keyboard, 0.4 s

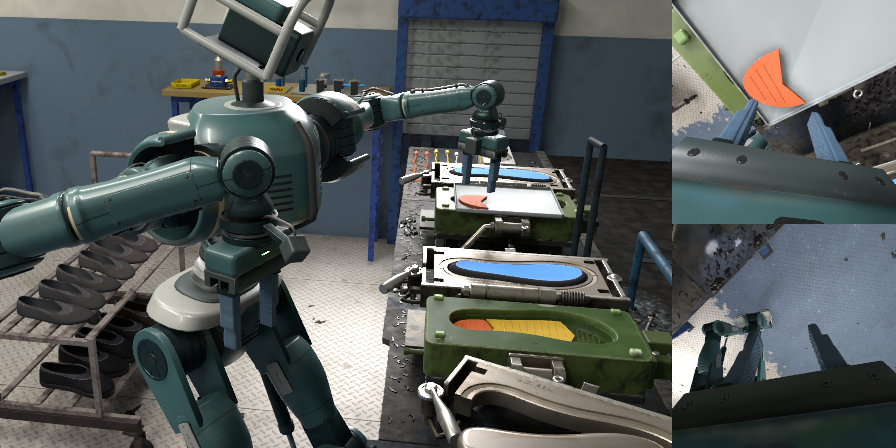R -98 438 784, 0 100 0, -53 0 -85, 60. L 347 498 1598, -1 100 -1, 63 0 -77, 65. Base. Camera 743, 1 36 93, 100 -2 0

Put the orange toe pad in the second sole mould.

L> d5 f1 w43 q3
